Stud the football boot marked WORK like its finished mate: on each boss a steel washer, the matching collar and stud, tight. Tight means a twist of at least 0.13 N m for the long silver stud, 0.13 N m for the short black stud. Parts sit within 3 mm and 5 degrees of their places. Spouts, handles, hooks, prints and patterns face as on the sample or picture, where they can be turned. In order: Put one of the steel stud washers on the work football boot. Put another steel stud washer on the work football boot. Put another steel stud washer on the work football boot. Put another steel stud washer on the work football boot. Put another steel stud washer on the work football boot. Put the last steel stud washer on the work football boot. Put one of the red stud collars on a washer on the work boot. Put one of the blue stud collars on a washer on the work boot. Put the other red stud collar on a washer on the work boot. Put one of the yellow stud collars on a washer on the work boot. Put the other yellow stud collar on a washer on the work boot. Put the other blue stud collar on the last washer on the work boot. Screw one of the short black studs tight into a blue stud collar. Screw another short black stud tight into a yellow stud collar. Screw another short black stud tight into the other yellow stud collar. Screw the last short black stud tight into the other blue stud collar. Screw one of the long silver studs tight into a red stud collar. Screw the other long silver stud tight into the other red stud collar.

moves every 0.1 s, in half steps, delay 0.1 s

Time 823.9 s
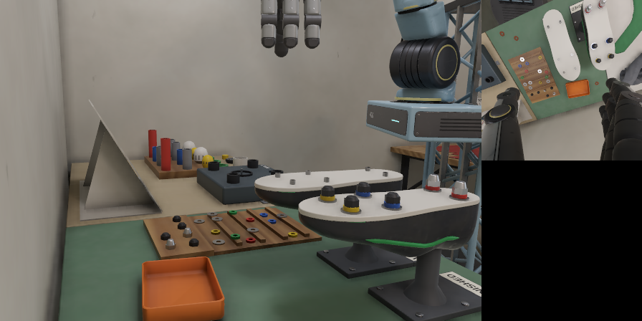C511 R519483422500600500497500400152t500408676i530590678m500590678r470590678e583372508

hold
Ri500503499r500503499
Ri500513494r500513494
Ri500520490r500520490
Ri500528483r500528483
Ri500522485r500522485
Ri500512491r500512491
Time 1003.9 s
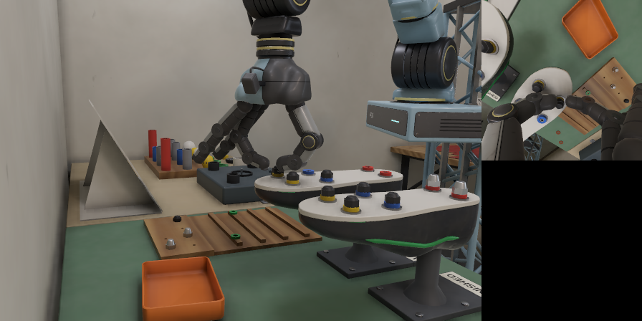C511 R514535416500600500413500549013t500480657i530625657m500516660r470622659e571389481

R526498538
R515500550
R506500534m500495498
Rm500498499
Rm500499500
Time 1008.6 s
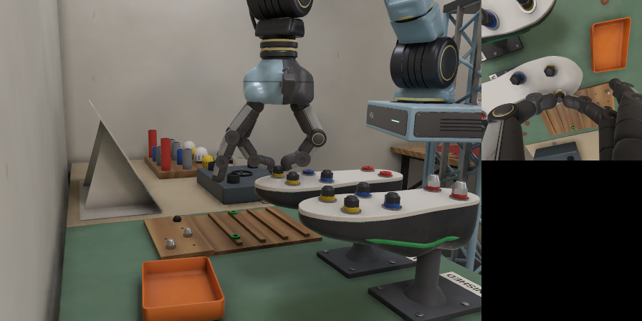C511 R516535419500600500400500501009t500480659i530594676m500512661r470594676e567388487

R502500497500512500500
R500500500500498500500
hold
hold
hold
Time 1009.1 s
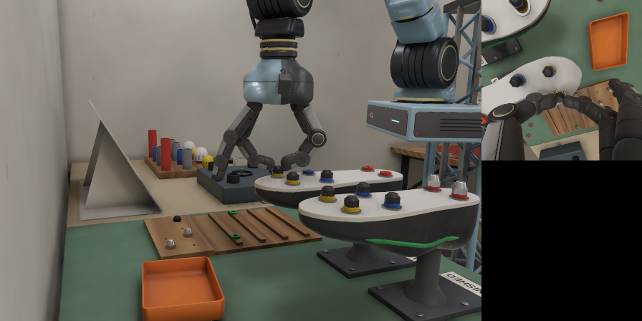C511 R516535419501600500400501504009t500480659i530594676m500512661r470594676e567388487

hold
Rt500513493m500481488
Rt500505498m500492496
Rt500499500m500500501
Rm500501500
Rt500499500
Rt500498500m500502500
Rt500497500i500504498m500504500r500504498
Rt500499499i500512494m500505499r500513494
Rt500501499i500516491r500520489
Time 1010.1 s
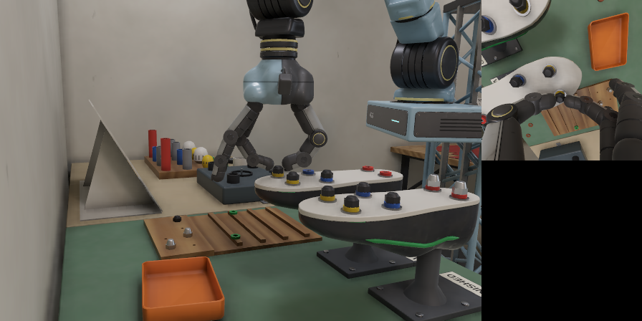C511 R516535419501600500400501504015t500477659i530598674m500515661r470599674e567388487

Rt500503499i500520488r500519489
R500498500r500514490
R500486500i500510493r500511491
R498472503i500508494
R482470520t500501500r500505496
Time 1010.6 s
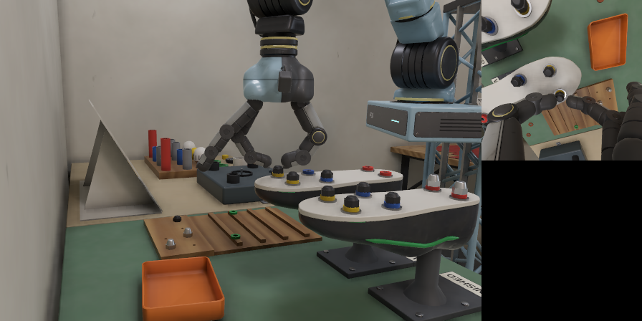C511 R516533419500600500400500504014t500480658i530620661m500518660r470622659e568387488

R463482541t500499500i500505496m500502500
R443508559t500498500r500501499
R434532570
R432546574500502500500
R432546574r500501499
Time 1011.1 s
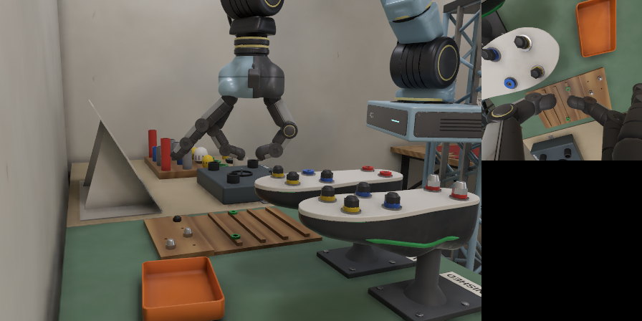C511 R502536434501600500400501504018t500478658i530624657m500519660r470624658e561388494

R432546574
R430546573
R430548573
R432548574
R433550572
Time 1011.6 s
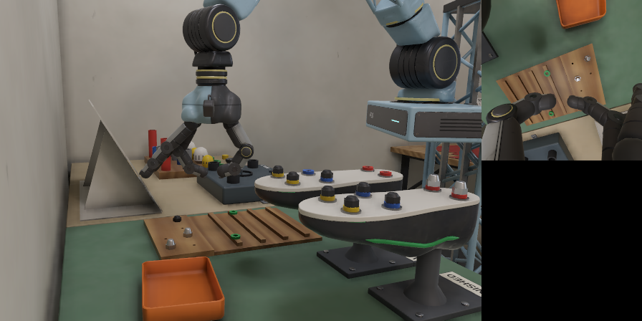C511 R484548453501600500400501505018t500478658i530624657m500519660r470624657e548395500

R434552570
R436554567
R442552561
R455550550
R467546537501502503500
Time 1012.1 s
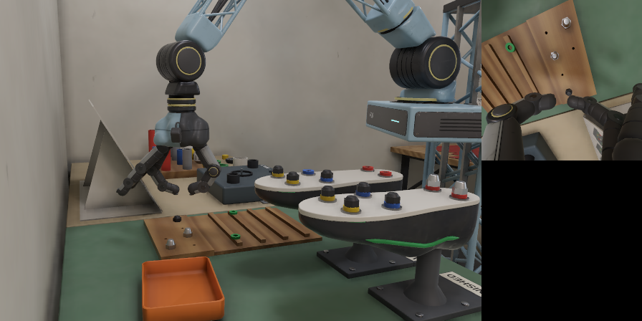C511 R468562470501600500400501505018t500478658i530624657m500519660r470624657e534406507

R482536520
R492524509
R496512502
R499504502
hold
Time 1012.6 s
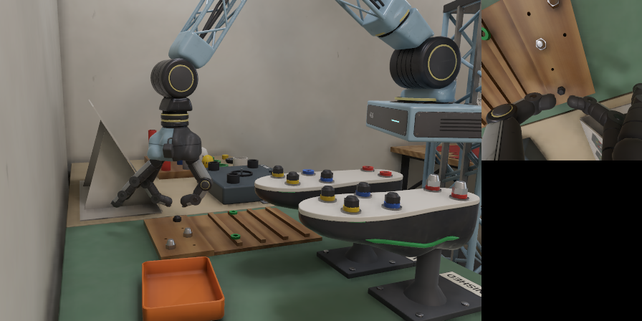C511 R466568473500600500400500505018t500478658i530624657m500519660r470624657e531410507

hold
hold
R500514500
R500526500
R500530500500498500500
R500524500
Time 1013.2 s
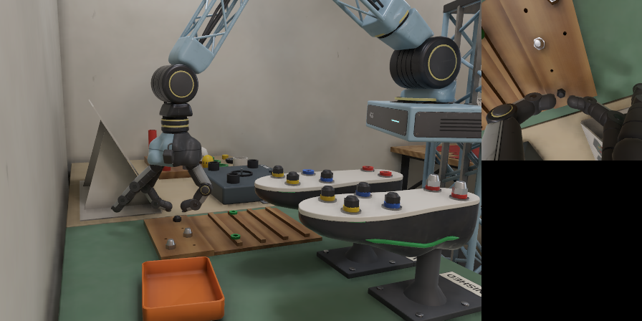C511 R466572473500600500400500505018t500478658i530624657m500519660r470624657e530412506

R502518501
R500514500
R500508500
hold
hold
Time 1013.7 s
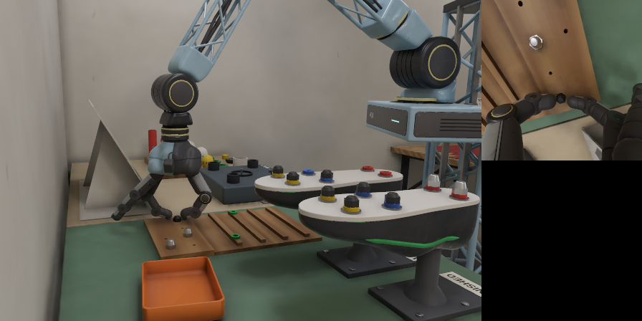C511 R466576473500600500400500505018t500478658i530624657m500519660r470624657e528415505

Rt500502500m500498500
Rt500505500m500495500
Rt500505500m500495500
Rt500504500m500495500
Rt500504500m500495500
Rt500500499m500498499
Rt500501498i500495504m500495497r500495504
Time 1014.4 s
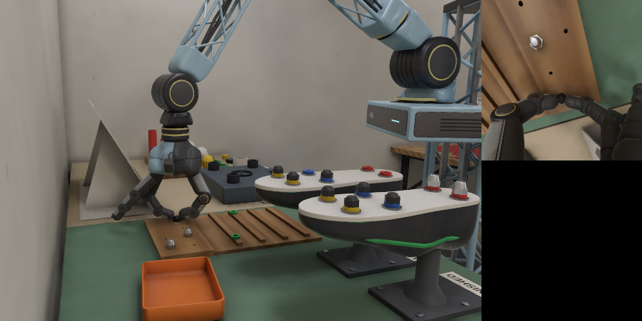C511 R466575473500600500400500505009t500482659i530624657m500515661r470624657e528414505

Ri500493506r500493506
R500498500t500503498i500492506m500494497r500493506
R500486500i500492506r500492506
R503472499i500492506r500492506
R511454493i500492505r500492506
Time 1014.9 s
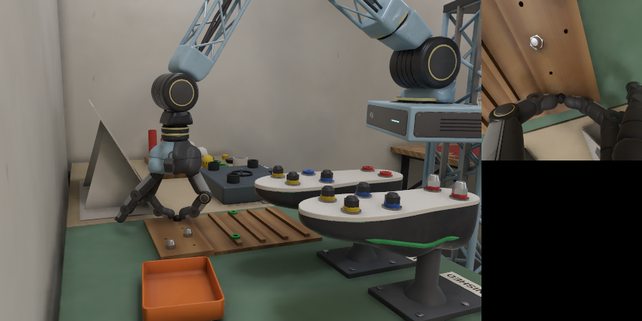C511 R466575473500600500400500505009t500482658i530616664m500514660r470617664e529414506

R524442482500502500500i500492505r500492505
R542434467t500504498i500492505r500493504
R561432459501502498500i500493504r500495503e552446493
R570434450501504498500i500494504r500494503e557446489
R575440446498504499500e560448484
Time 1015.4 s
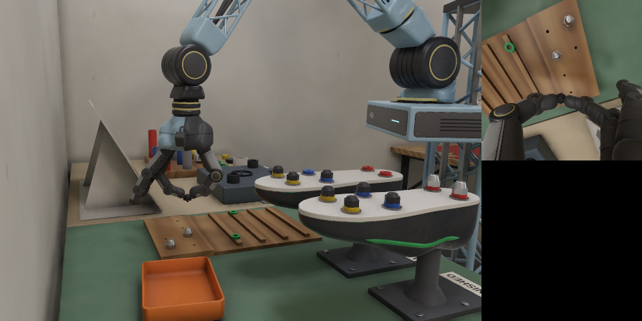C511 R476558465500600500400500506009t500482658i530603672m500514660r470605671e542399504

R577444443498504499500e560452479
R580448442501504498500e560458479
R580450442501504498500
R581452440
R580454442501504498500
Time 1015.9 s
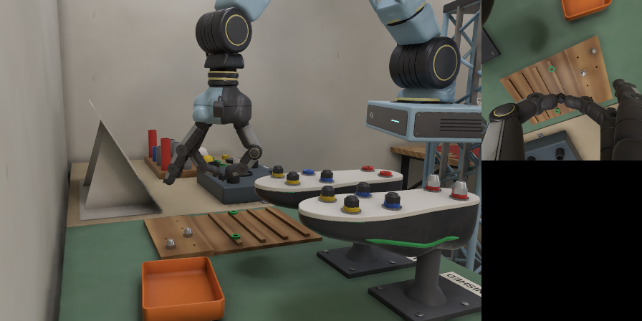C511 R496544450499600500401499510009t500482658i530600674m500514660r470601673e558388499

R580456442501504498500
R582458441500504500500
R581460440
R575464446499504497500
R565472452
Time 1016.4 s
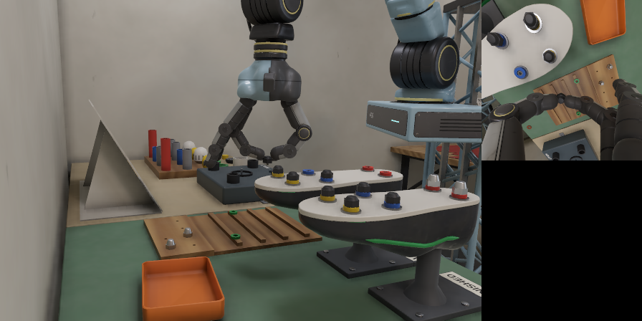C511 R517533435499600500401499513009t500482658i530600674m500514660r470601673e573381495

R553482461501502498500
R543488469
R528496479
R516502488
R507504495
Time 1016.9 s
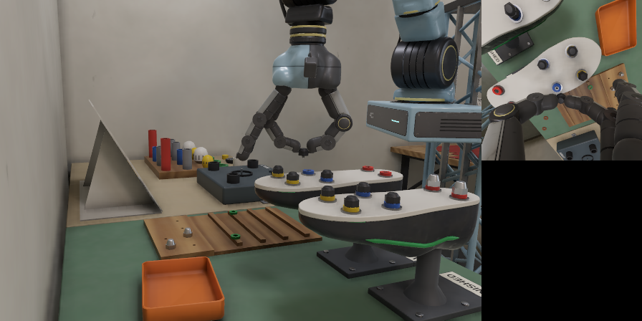C511 R529529426500600501401500515009t500482658i530600674m500514660r470601673e578379492

hold
hold
hold
hold
R503510499
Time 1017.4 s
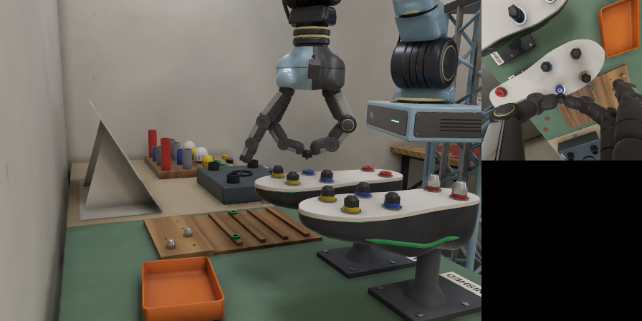C511 R530530425500600500401500515009t500482658i530600674m500514660r470601673e578380492

R504520498
R502522497
R502518497
R502514501
R502512501499502502500
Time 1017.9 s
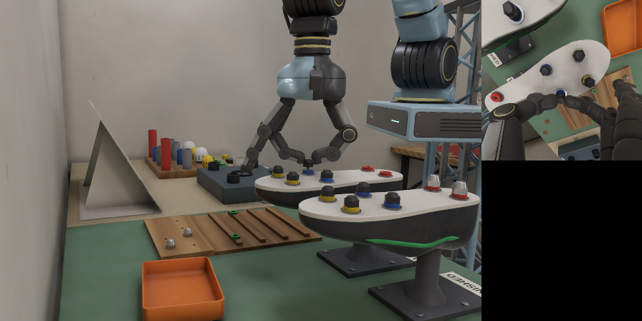C511 R530534425500600501401500515009t500482658i530600674m500514660r470601673e576381489

R500506500499510502500
R500502500500520500500
R500504500500540500500
R500502500500558500500
R502502501500572500500
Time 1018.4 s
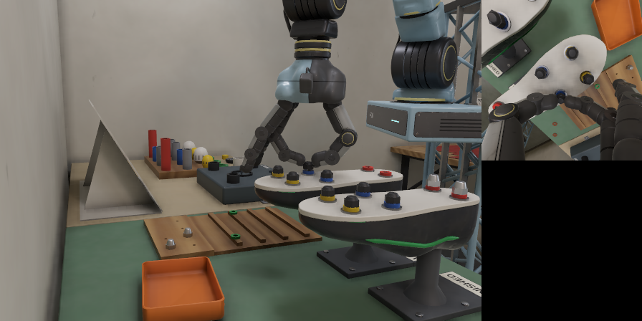C511 R530535425500600500409500540009t500482658i530600674m500514660r470601673e579381487

R502502501500574500500
R502502501500566500500
R502502501500552500500t500503499m500496499
R503502499500530500500t500501500m500498500
R501502498t500499500m500501500
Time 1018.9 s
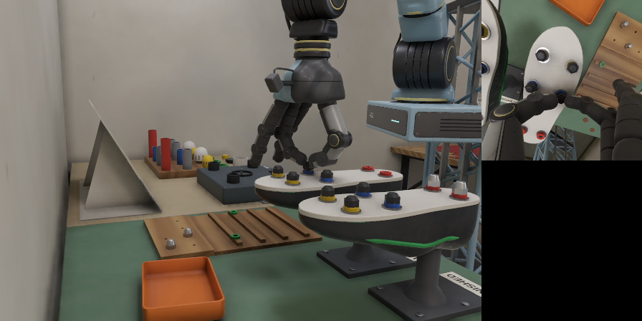C511 R530535425500600500440500580009t500482658i530600674m500515660r470601673e583381484

R491500492
R480498486500500500500t500498500
R479496484t500499500
R487496486i500512493m500501500r500512493
R515498497t500501500i500516490r500516490
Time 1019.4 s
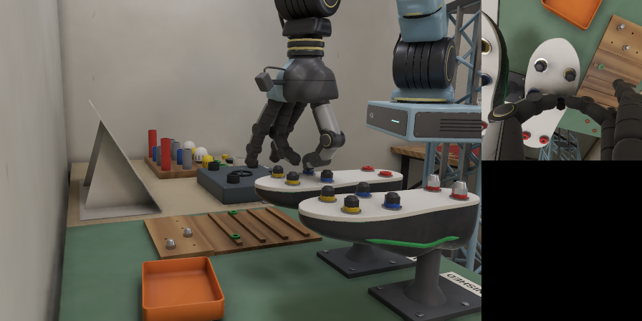C511 R527534422500600500441500580012t500480658i530601674m500515660r470601673e582383482

R538500510i500515490r500516489
R542500527i500511492r500513490
R534502538i500509493
R498500524m500496498
R467500502r500502498
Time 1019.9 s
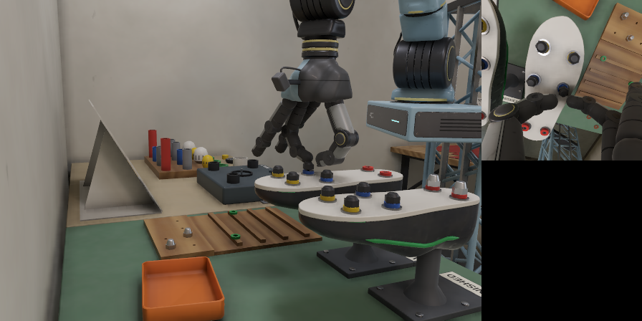C511 R533534428500600500440500580012t500481658i530622660m500517660r470622659e585380485

R458500476i500502498r500502499
R469502466
R503502479t500503498i500503497
R533500498
R542498524i500504496
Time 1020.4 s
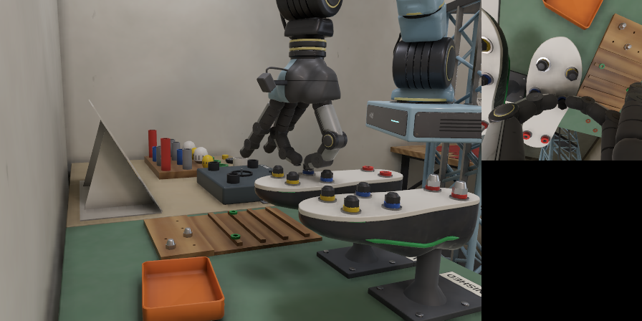C511 R530535423500600500441500580015t500481658i530621660m500520661r470624658e583382483

R532500537r500500499
R498500524
R466500503i500505496r500502498
R458500476r500505496
R469504466t500503499i500503497r500505496
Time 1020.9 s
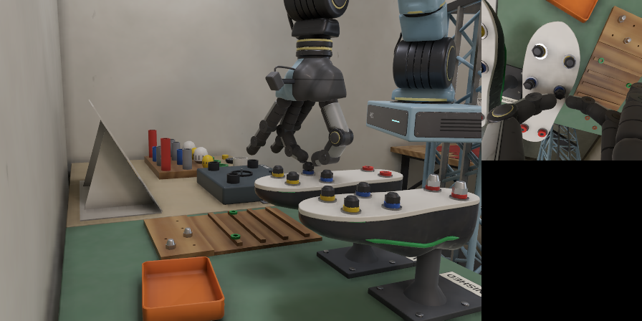C511 R529534425500600500440500580014t500479659i530624657m500516660r470622660e583381484

R503502479
R533498498
R541498526
R532500537m500496499
R498500524
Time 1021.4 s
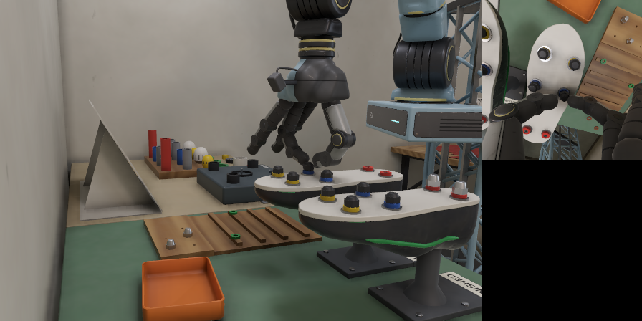C511 R533535427500600500440500580013t500482658i530625657m500518660r470624658e585380485

R467500502
R458502476
R468504468
R503502479
R533498498
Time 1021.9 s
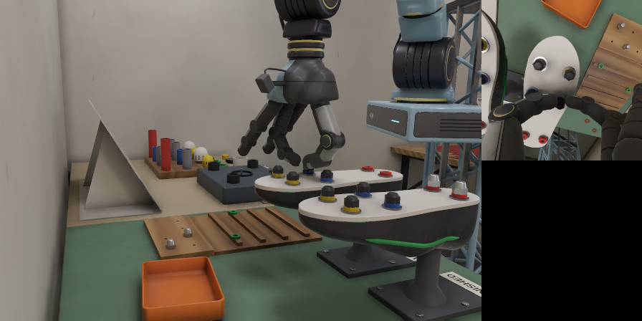C511 R528535422500600500440500580012t500481658i530625657m500516660r470623658e582383482

R542498524
R535500539
R521502528
Rm500498499
hold
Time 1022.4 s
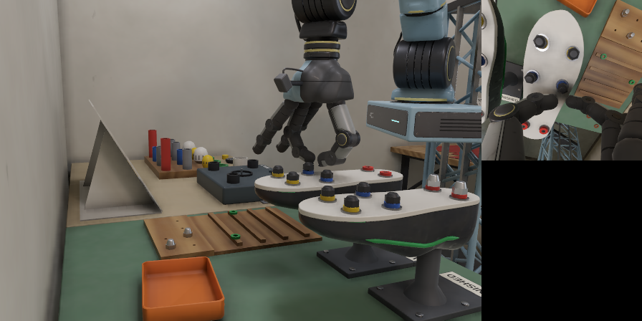C511 R535535428500600500440500580011t500482658i530625657m500516660r470623658e586379485

hold
R476498498
R457498491
R454500476
R468502468
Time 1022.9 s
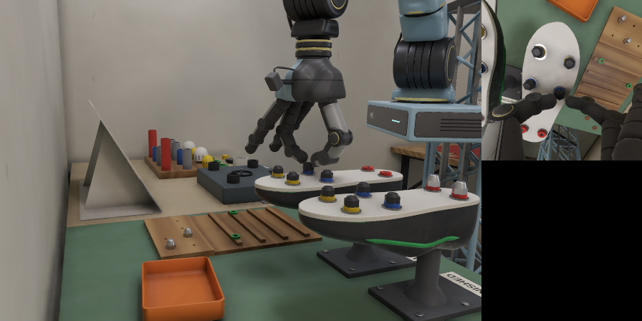C511 R529535425500600500440500580015t500478659i530625657m500516660r470623658e583382484

R503500479
R535500499
R542500524
R532502537m500497499
R498500524
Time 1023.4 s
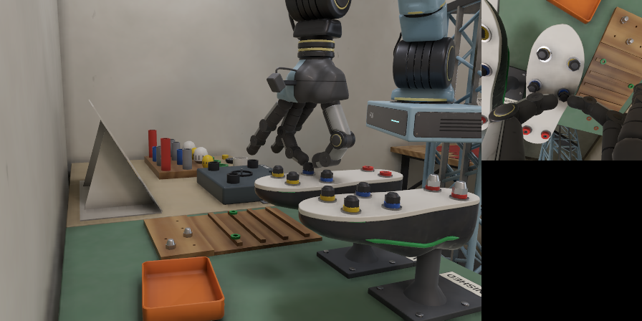C511 R533535427500600500440500580012t500482658i530625657m500517660r470623658e585380484

R467500502
R457500478
R466502467
R501500478
R533500498
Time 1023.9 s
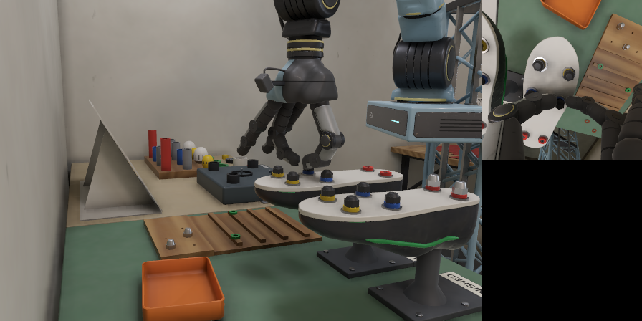C511 R527535423500600500440500580013t500481658i530625657m500516660r470623658e582383482

R542500524
R531500539
R498500524
R467500502e478508501
R458502476e472516488
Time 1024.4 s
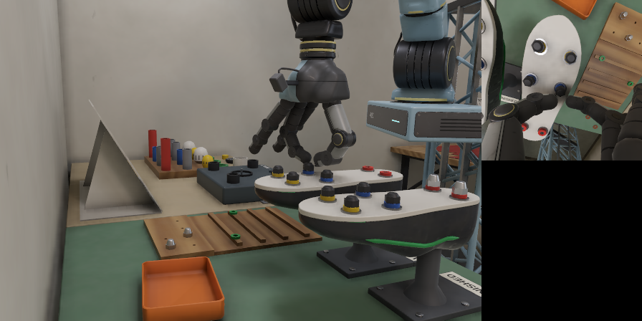C511 R532535427500600500440500580013t500480658i530625657m500517660r470623658e585380485

R468504468
R501500478
R533498498
R541498526
R532502537
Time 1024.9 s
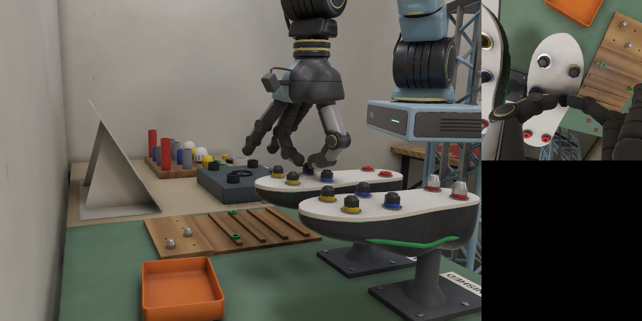C511 R532535425500600500440500580014t500481658i530625657m500519661r470623658e584381484

R498500524
R467500502
R457500475
R466504467
R501502478
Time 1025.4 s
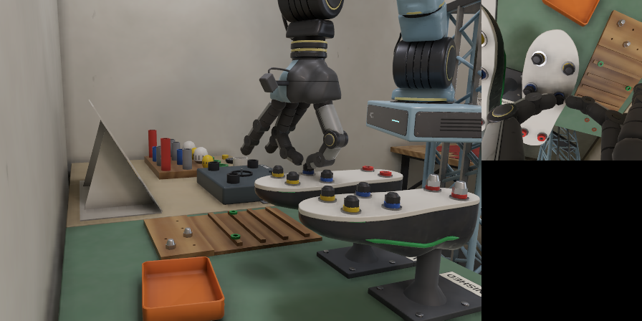C511 R528535424500600500440500580014t500479659i530625657m500516660r470623658e582381484

R533498498
R542498524
R531500539
R498500524
R467500502
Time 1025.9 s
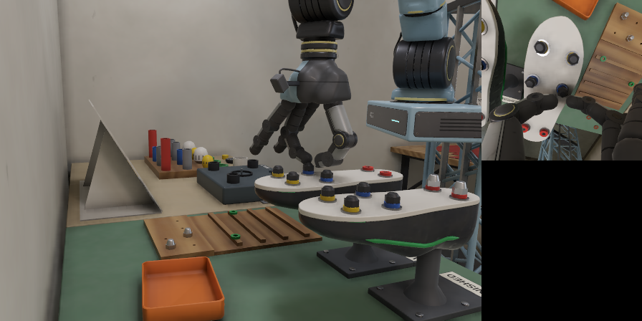C511 R533535428500600500441500580012t500481658i530625657m500517660r470623658e584380485

R457500475
R466504467
R500502479
R533500498
R542498524
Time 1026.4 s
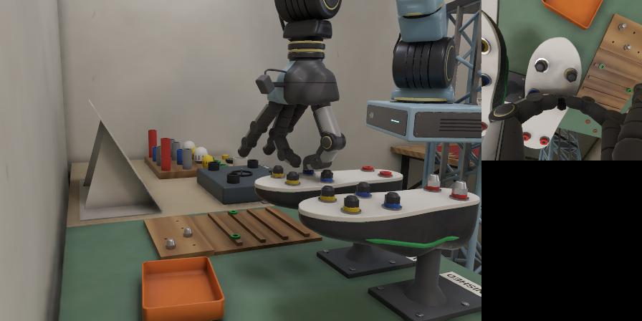C511 R529535423500600500441500580014t500481658i530625657m500519661r470623658e583382482

R532500537
R498500524
R467500502
R457500475
R466504467
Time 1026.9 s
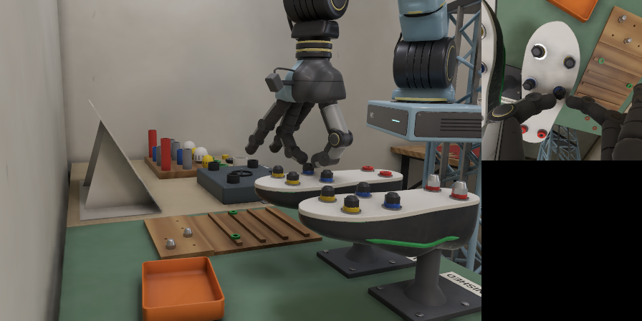C511 R530535426500600500440500580015t500478659i530625657m500516660r470623658e584380485

R501500478
R535498499
R542498524
R535502539m500497499
R519502527m500496499
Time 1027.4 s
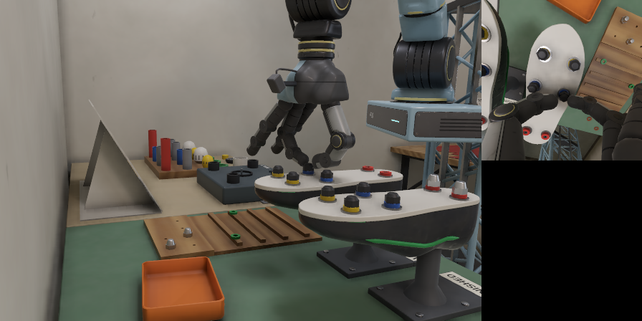C511 R533535427500600500440500580013t500481658i530625657m500518660r470623658e585380484

R505500512
Rm500499500
Rm500501500
R497498501m500501500
R479498497
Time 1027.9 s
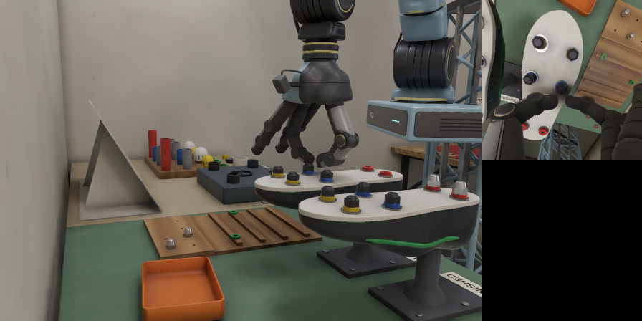C511 R534535428500600500440500580011t500482658i530625657m500516660r470623658e585380485

R461500491
R457500475
R468504468
R503500479
R535498499
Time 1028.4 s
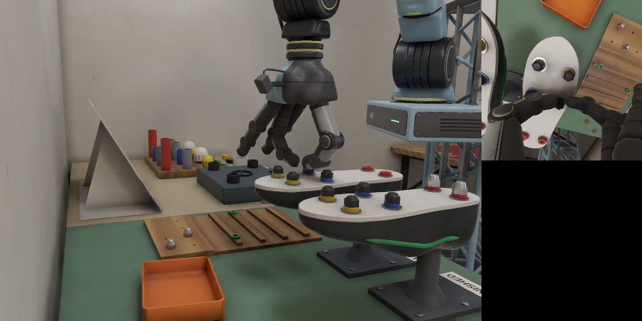C511 R527535423500600500440500580012t500481658i530625657m500517660r470623658e582383482

R542498524
R529502538m500497499
R496500523m500496498
R467500502m500498499
R457500475
